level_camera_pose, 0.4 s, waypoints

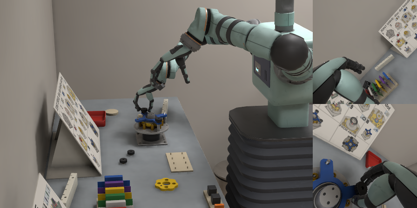R -48 744 2007, 0 100 -1, -94 1 34, 33, tips 13 17 104, 18 62 105, 4 62 105. L 44 455 1466, 0 100 0, 99 0 11, 81, tips 13 10 103, 18 -89 104, 3 -90 105. Base. Camera 859, 0 34 94, 100 0 0
R488686752500600499406501534033t500500500i500500500m500500500 L511614616500600500599500511081t500500500i500500500m500500500 B500500500

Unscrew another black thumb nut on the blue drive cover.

R488686751500600500418500558033i500501500 B501501500
